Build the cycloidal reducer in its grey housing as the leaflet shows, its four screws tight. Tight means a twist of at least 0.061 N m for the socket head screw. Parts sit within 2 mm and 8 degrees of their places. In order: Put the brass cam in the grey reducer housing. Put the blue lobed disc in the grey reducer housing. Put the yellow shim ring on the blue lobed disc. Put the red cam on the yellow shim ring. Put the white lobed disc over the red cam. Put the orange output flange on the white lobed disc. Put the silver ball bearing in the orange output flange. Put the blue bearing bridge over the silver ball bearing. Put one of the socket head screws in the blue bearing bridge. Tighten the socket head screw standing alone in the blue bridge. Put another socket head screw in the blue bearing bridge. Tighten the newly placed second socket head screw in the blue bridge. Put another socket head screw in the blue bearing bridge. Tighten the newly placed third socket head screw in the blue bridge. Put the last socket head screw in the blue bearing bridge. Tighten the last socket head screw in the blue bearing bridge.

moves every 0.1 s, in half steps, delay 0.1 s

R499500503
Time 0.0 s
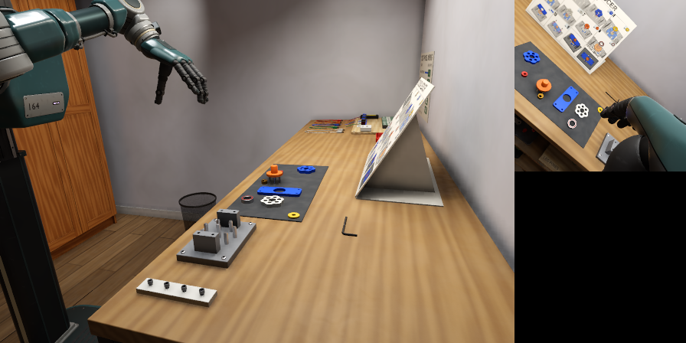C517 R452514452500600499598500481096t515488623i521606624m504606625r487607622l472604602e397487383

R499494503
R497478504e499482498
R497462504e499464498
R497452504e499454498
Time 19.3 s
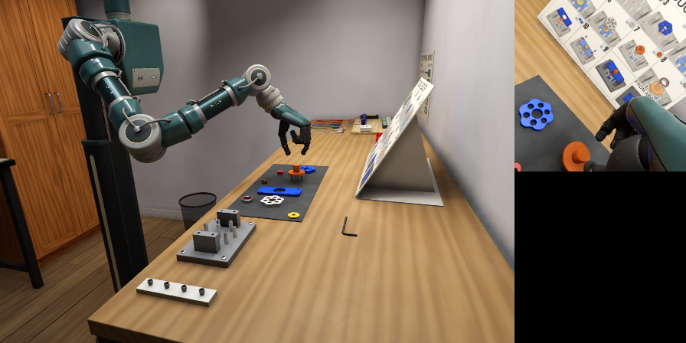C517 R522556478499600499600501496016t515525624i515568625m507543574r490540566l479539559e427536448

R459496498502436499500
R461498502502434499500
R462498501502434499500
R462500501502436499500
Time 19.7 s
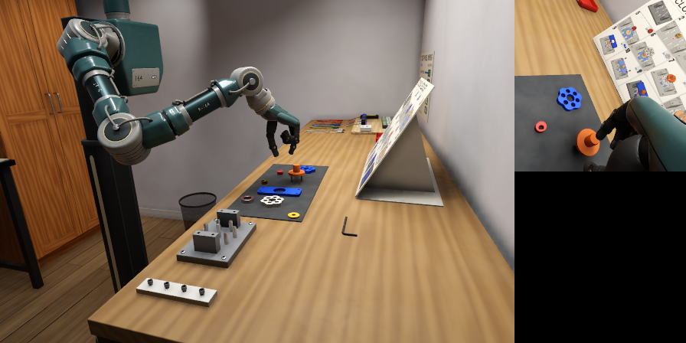C517 R514555477500600499591500541018t515524624i515570626m507543574r490540566l479539559e420533439

R462504501500436500500
R462508501500434500500
R464514500501436502500
R469526500501440502500
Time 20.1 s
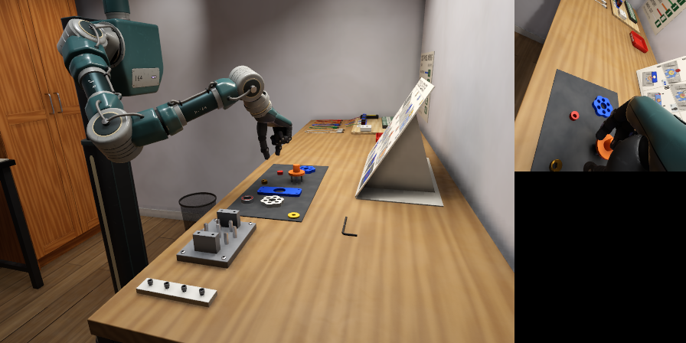C517 R506556477501600499561500579018t515524624i515570626m507543574r490540566l479539559e418530434

R473534500502446499500
R483540502502466499500
R492542502
R497530504498498501500
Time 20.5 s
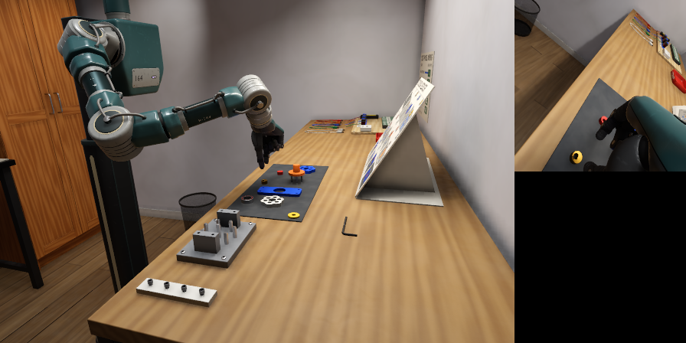C517 R500563476501600500528499596018t515524624i515570626m507543574r490540566l479539559e419530434

R497514504
R499506503
R498502501
hold
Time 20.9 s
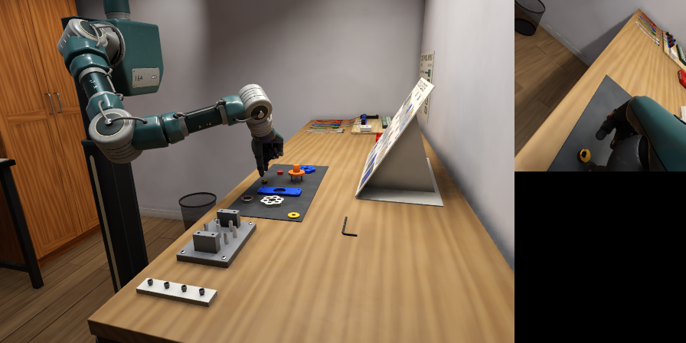C517 R500568477501600500527500596018t515524624i515570626m507543574r490540566l479539559e418531435

hold
R499508503
R498516501501500502500
R498520501
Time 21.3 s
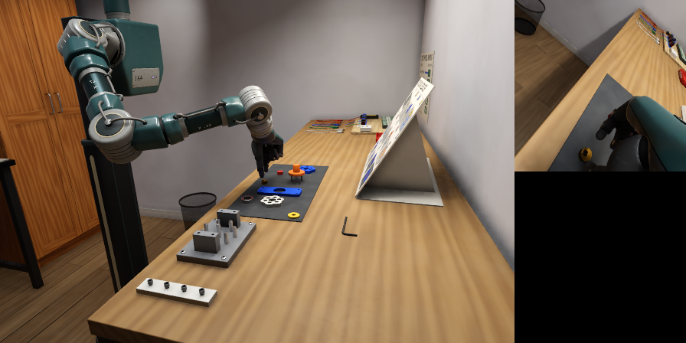C517 R500569476500600500527500596018t515524624i515570626m507543574r490540566l479539559e418531435

R500520500
R499518503
R499516503
R499512503
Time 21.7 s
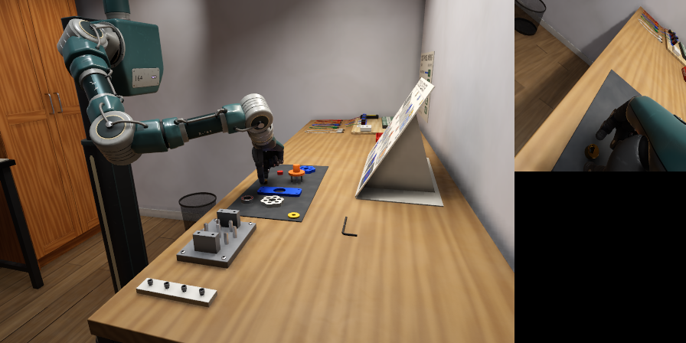C517 R500574476500600500527500596018t515524624i515570626m507543574r490540566l479539559e418532436

R499508503
hold
hold
R498500501t500503500i500497500
Rt500505500i500495500
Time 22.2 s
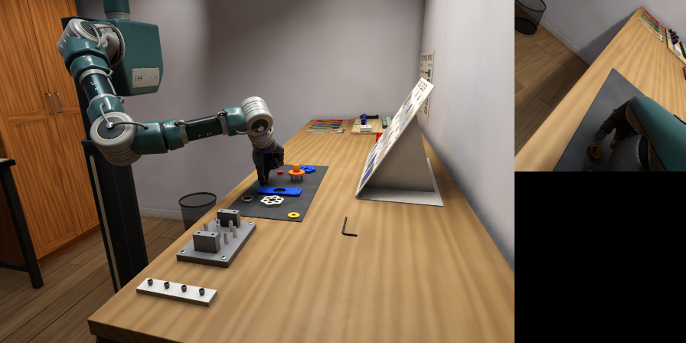C517 R500575476500600500527500596018t515524624i515570625m507543574r490540566l479539559e418533437

Rt500505500
Rt500505500i500494500
Rt500504500i500494500
Rt500504500i501493499
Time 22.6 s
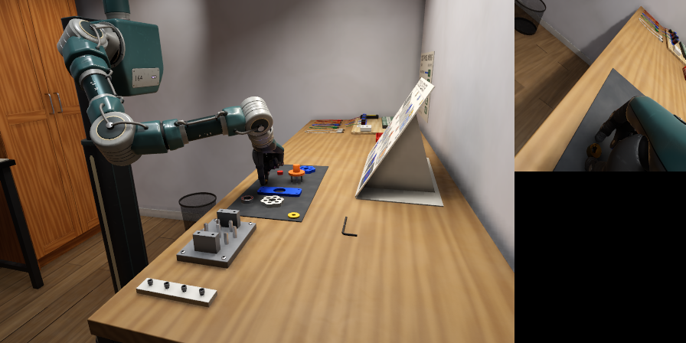C517 R500575476500600501527499596010t515530624i515566626m507543574r490540566l479539559e418533437

Rt500504500i501491499
Rt500504500
Rt500503499i501495498
Rt500507498i501491497m500500497r500500498l500500498
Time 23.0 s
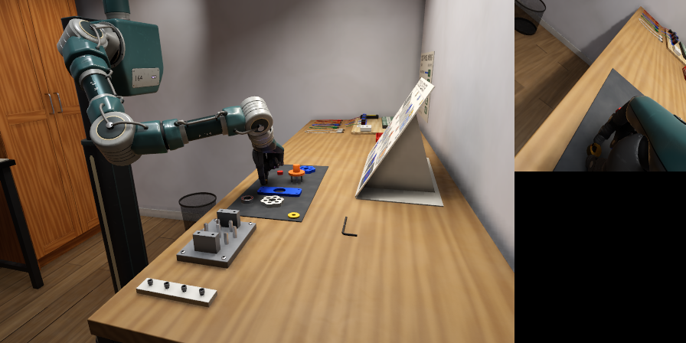C517 R500575476500600501527499596005t515533625i515562626m507543574r490540566l479539559e418533437

Rt501508497i502490497r500500497l501500497
Rt501509497m500500497r500500497
Rm500500497r500500497l501501498
Ri501490497m500500497r500500497l500500498
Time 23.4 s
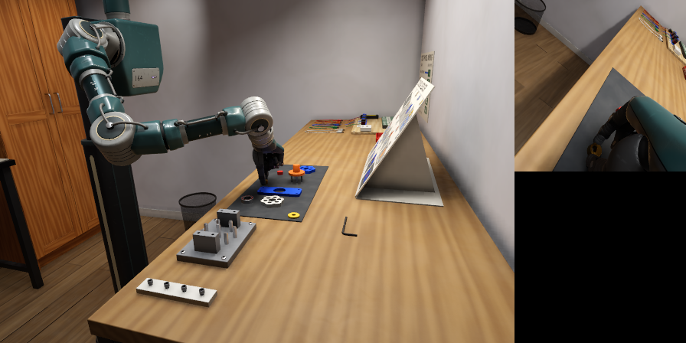C517 R500575476500600501527500596004t515533624i516562626m507543571r490540563l479539556e418533437

Rm500500497r500500497l500500498
R497498504
R499480503500502500500m500500497r500501497l500501498
R498456501500506500500t500507498i501492497m500500497l500501498
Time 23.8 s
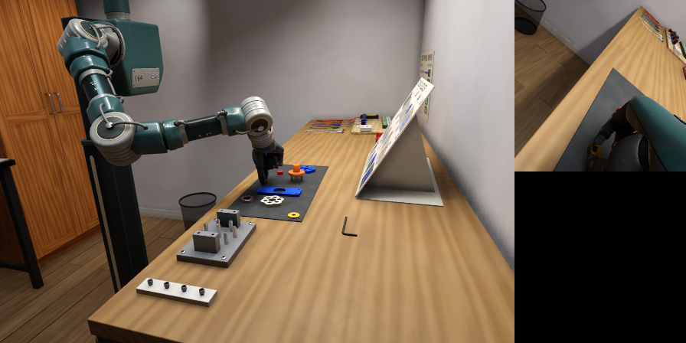C517 R500575476499600500527500596004t515533624i515561626m507544568r490540560l479540554e418533437

R495430491499522498500t500504499i501494498
R492420475499538498500i501495499m500501500r499501500
R483432444500548500500r499501501l500500501
R474456417500552500500m499500502r500500502l500500502
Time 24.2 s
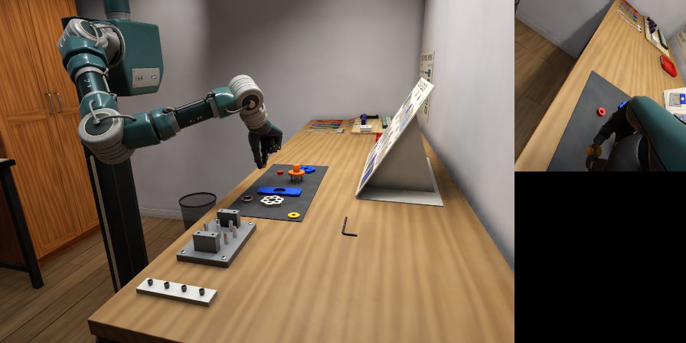C517 R499560472501600500546499589006t515532624i516562626m507544566r490541558l479541552e414530432

R470478401500556500500t501506498i501493498
R469492399500558500500t501507498m499500500l501500500
R469498399500560500500t501508498i501492497m500500499r500501499
R468498397499560498500t500505499i500495499
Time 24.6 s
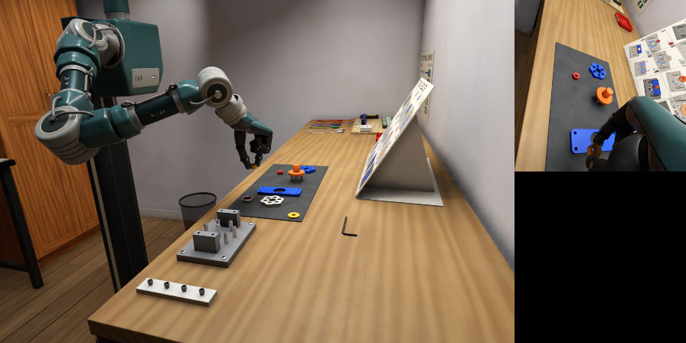C517 R492556450501600501579499562005t515533624i516561626m506544567r490541560l479541554e399527423

R470498396499560498500
R470500396500560500500m500500501r500500501l500500501
R469500399500560500500
R469500399499558498500
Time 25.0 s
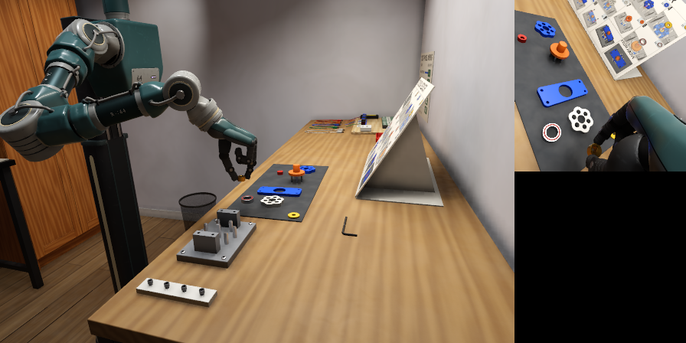C517 R486556427501600501598498520005t515533624i515562626m506544566r490542559l479541554e383523418

R468500397499556498500t501506499i501493498
R469502399500552500500t501505499r500500499l500500499
R473506406498544501500t501506499
R476512420498534501500t500508498i501492498m500500499
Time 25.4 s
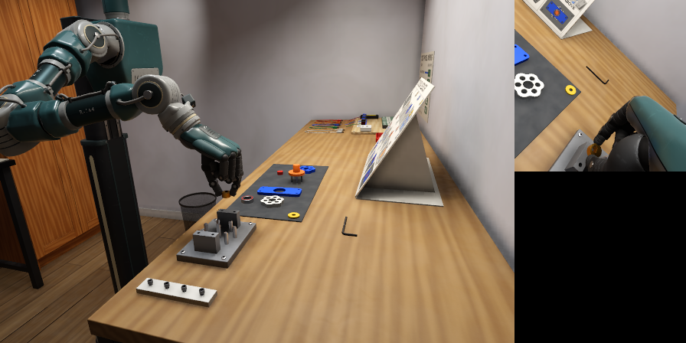C517 R480556404502600501598498480005t516532624i515561626m506544567r490542559l478541554e374519416

R482520446500520500500m500501498r499501499l500500499
R490526471r499501498
R495522491t501505499i501495499r500500499
R498512501m500499501r500499501l501500501
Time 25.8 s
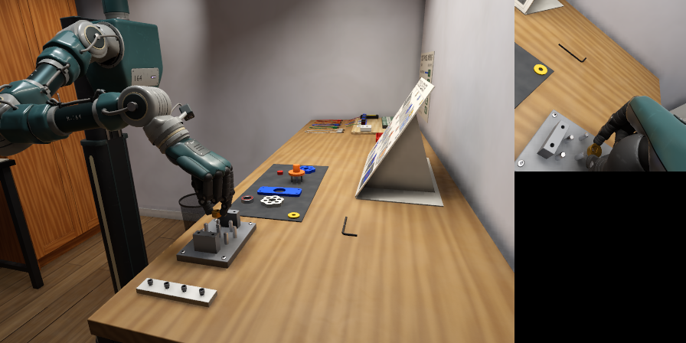C517 R477561393502600501595498468005t515533625i515561626m506545565r490542558l478541553e372518416

R499504503i501495498m500499502
Rr500500502
hold
R499498503
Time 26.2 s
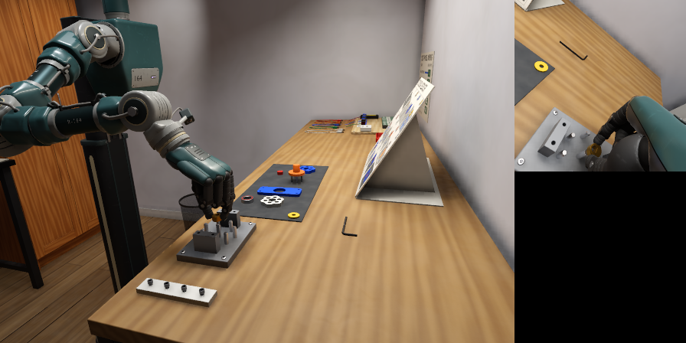C517 R477562393502600500595498468005t516532625i516561626m506544567r490542560l479541554e372519417

hold
hold
R499500503498498501500
R500506504500494504500
R500508504501492506500
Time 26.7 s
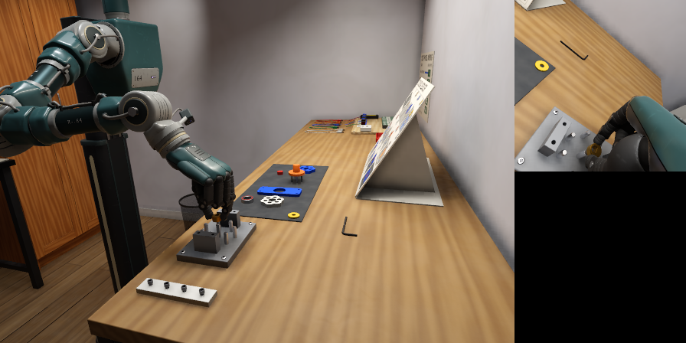C517 R477563393502600500595498469005t516532625i516561625m506544567r490542560l479541554e372519416

R500508504500494504500
R499504503
R499504503
R499506503
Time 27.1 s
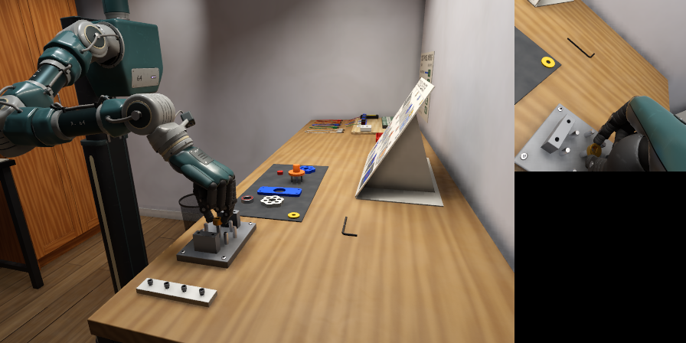C517 R477565393499600500596501473005t516532625i516561625m506544567r490542560l479541554e373519416

R497508504
R499508503
R499508503
R499508503
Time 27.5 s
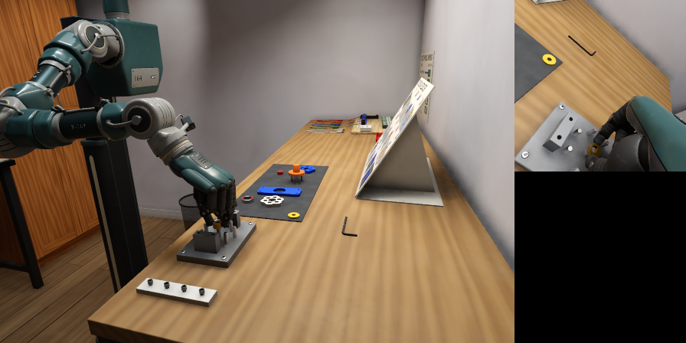C517 R477567393499600500596501472005t516532625i516561625m506544567r490542560l479541554e373520417

R499508503
R499508503
R499508503
R499510503
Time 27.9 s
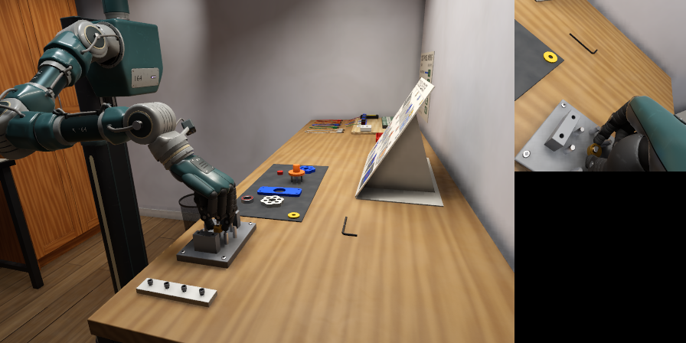C517 R477569393499600500596501472005t515532625i516561625m506544567r490542560l479541554e374521417

R499510503
R499508503
R499508503
R499508503
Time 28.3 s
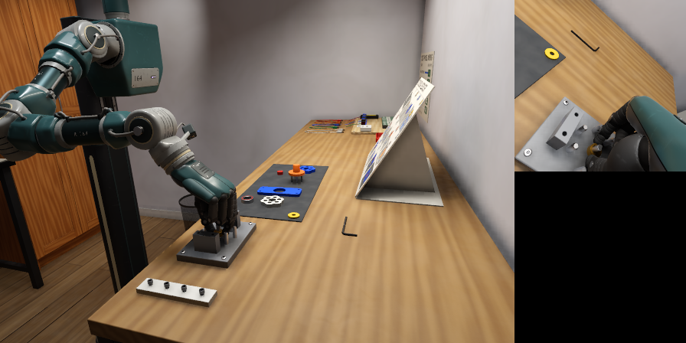C517 R477571393499600500596501472005t516532625i516561625m506544567r490542560l479541554e374522418

R499498503
Rt500507498m500500501l500500501
hold
hold
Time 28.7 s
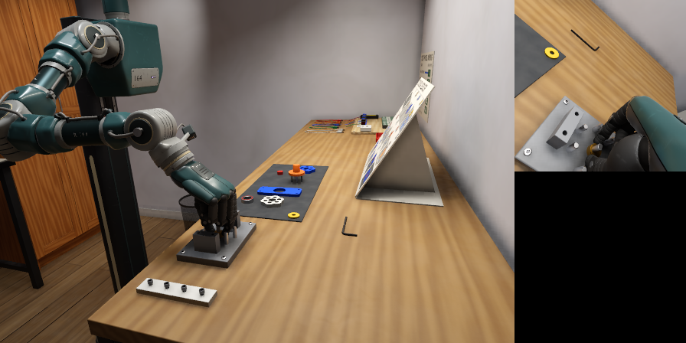C517 R477571393499600500596501472005t516532625i516561625m506544567r490542560l479541554e374522418

Rr500500499l500500499
hold
Rt500506498i500496499m500500499
Rt500503499i500498499
Rt500499500i500501500m500500501r500500501l500500501
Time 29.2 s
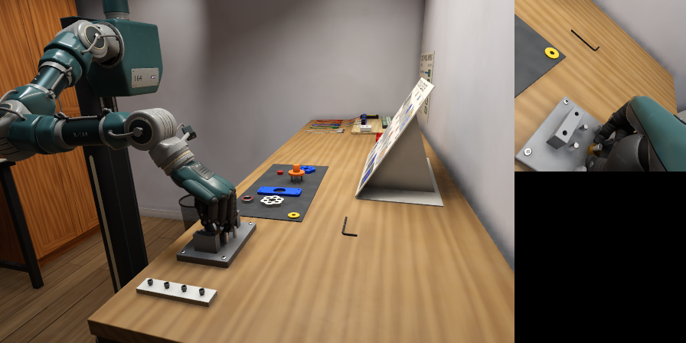C517 R477571393499600500596501472005t515533625i516561625m506544567r490542559l478541554e374522418

Rt500499500m500500501
Rt500499500i500502500
Rt500498500i500503500
Rt500496500i500505500
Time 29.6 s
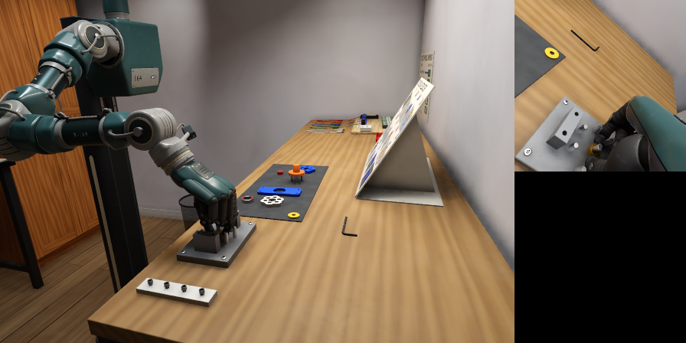C517 R477571393499600500596501472007t515531625i516562625m506544568r490542560l478541555e374522418

Ri500506500
Rt500498500i499507501
Ri499507501
Ri499507501
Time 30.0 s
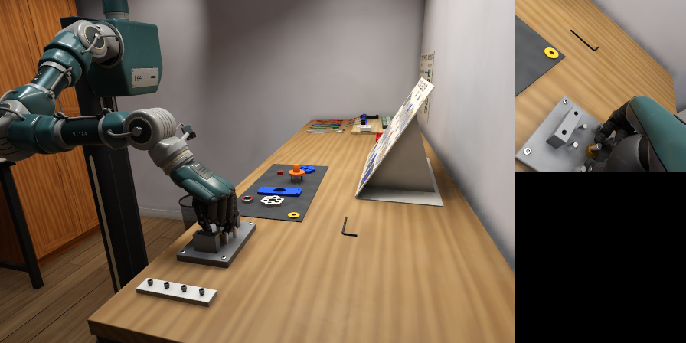C517 R477571393499600500596501472012t515527625i516563625m506544568r490542560l478541555e374522418

R500494504
R500486504i500506501
R500476504
R500464504
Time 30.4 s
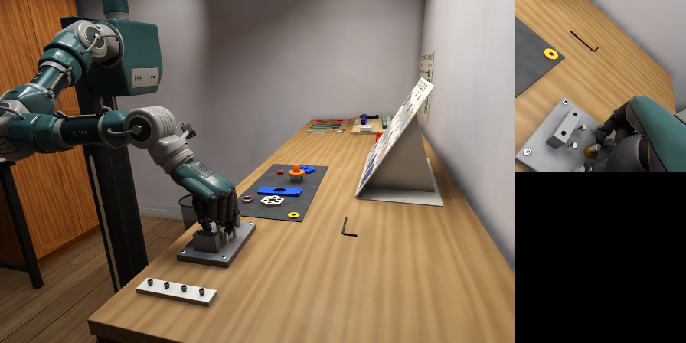C517 R477570393499600500596501472014t515527625i515568625m506544568r490542560l478541555e373521418

R499458503i500501500
R499454503i500496500m500500502r500500502l500500501
R498466501m500500504r500499503l501499503
R498484501i500496500m500500502r500498503
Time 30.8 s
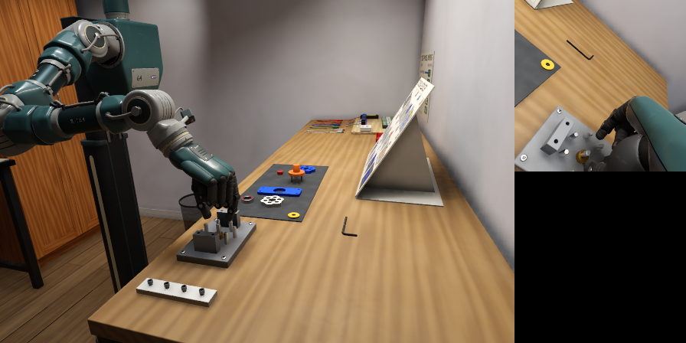C517 R477562394499600500596501473015t515527625i515570626m506544568r490542561l478541555e373518416

Rm500500502r500499503l501499503
Rm500500502
Rr500500502
R505490515t500495500i500506500m500500502l500500501
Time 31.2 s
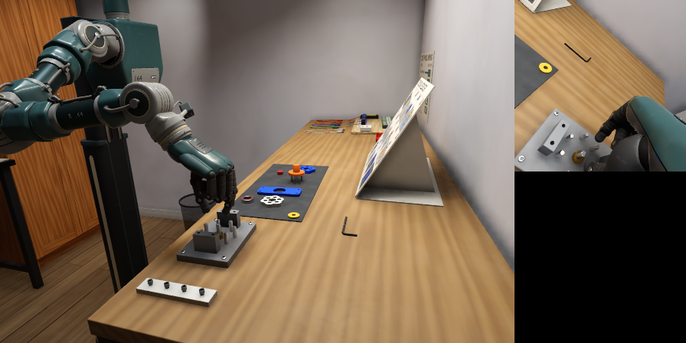C517 R477560393499600500596501472013t515527625i515566626m507543572r490540565l479539559e373518415

R514478533t500489500i500511500
R530476559t500484500i500516500
R541484582t500483500i500517500
R548492595i500512499
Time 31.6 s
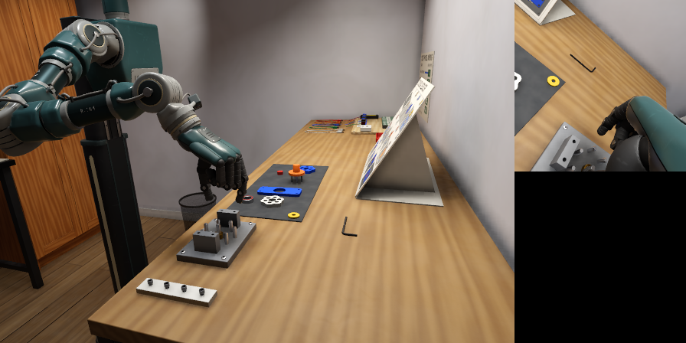C517 R481556402499600500596501472034t515514625i515581626m507543574r490540566l479539560e376519416

R551496597500502500500t500493499
R552498599
R550500600t500499500
R548500599500502500500
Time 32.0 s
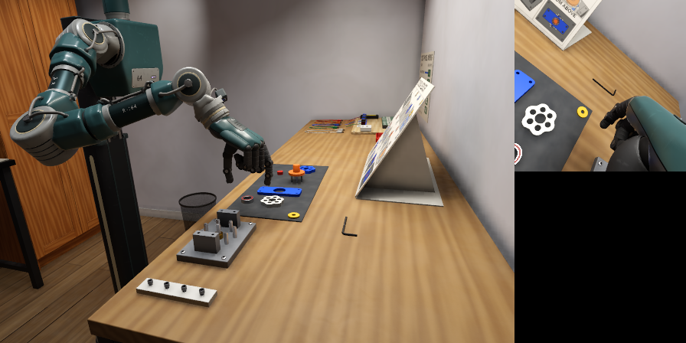C517 R493556423499600500596501472047t515504624i515589625m507543574r490540566l479539560e388526421

R550498598
R550498600
R550500600
R550500598
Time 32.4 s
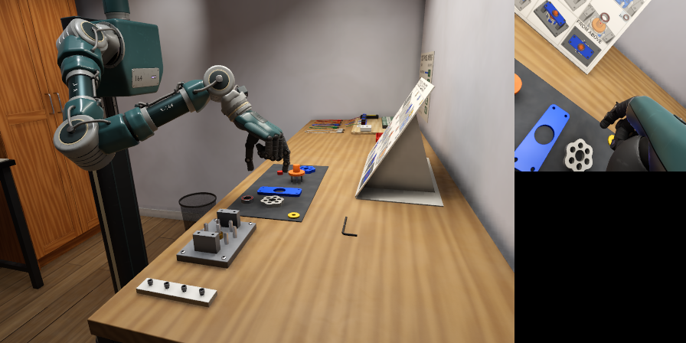C517 R504556444499600501596501471048t515504625i515590625m507543574r490540566l479539560e403533429

R550498598499502498500
R550498600
R550498600500502500500
R550498598
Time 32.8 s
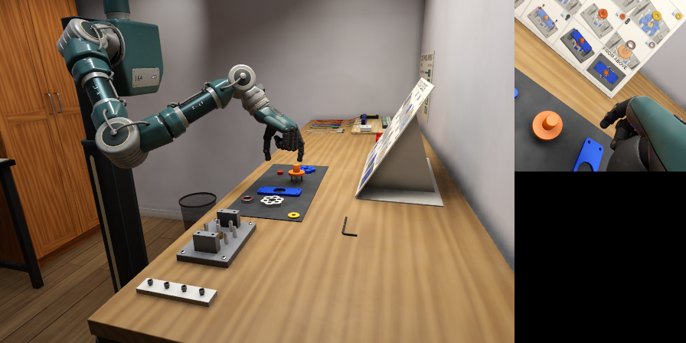C517 R515556466500600501595501470047t515504625i515590625m507543574r490540566l479539560e418536441

R550500598
R550502598499502498500
R550506598
R542520588e546490560
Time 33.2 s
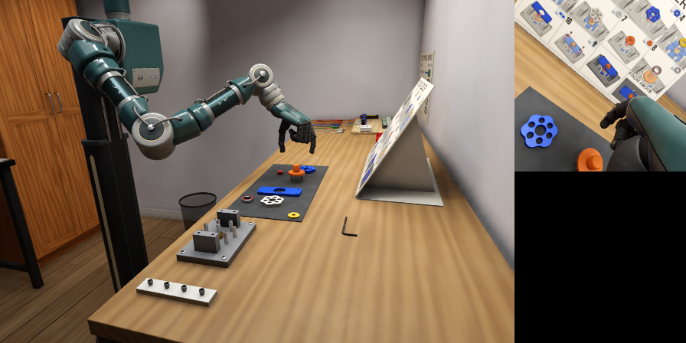C517 R526556487499600500595501468047t515504625i515590625m507543574r490540566l479539560e432536456

R534534572
R521544546
R508544521
R501534506
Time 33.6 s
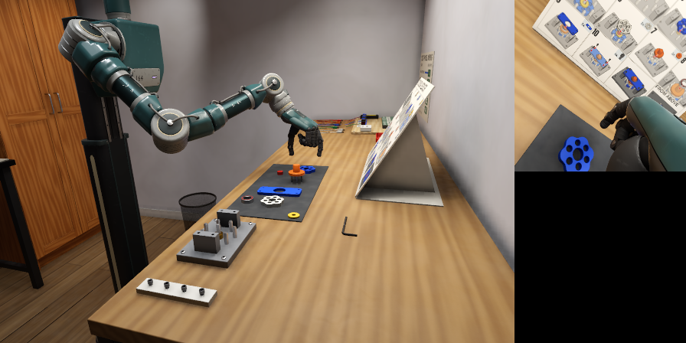C517 R533564500499600500595501468047t515504625i515590625m507543574r490540566l479539560e439535467

R498518501
R498506501
hold
hold
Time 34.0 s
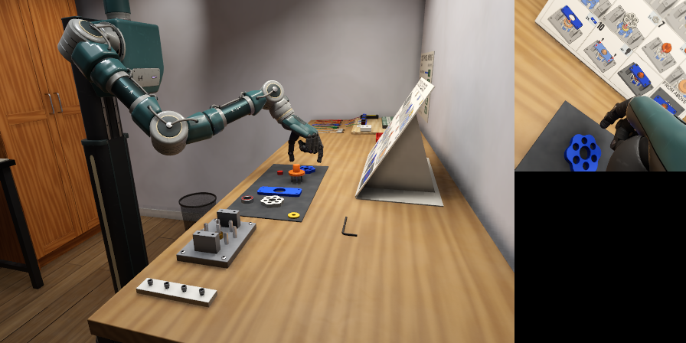C517 R533567500500600500595500468047t515504625i515590625m507543574r490540566l479539560e438537468

R498508501
R500518500
R500522500
R500522500
R498522501497502499500
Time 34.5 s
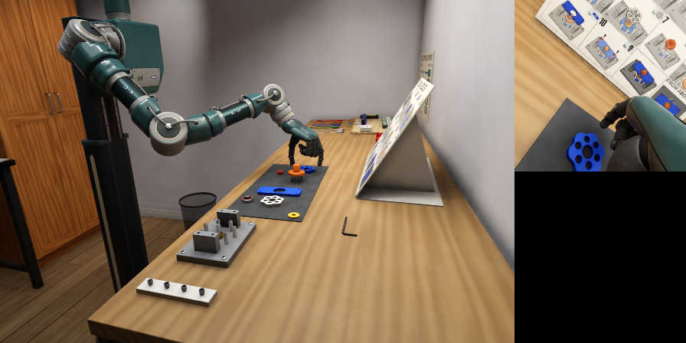C517 R533571500500600501595500468047t515504625i515590625m507543574r490540566l479539560e437537468

R498518501
R499512503500500500500
R498508501
hold
